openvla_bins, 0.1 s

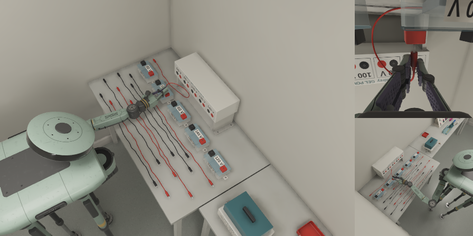R -79 -176 2014, 74 -56 38, -68 -60 43, 11. Base. Camera 1669, 0 -57 -82

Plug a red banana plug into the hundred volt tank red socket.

128 129 130 128 128 128 0 128 128 128
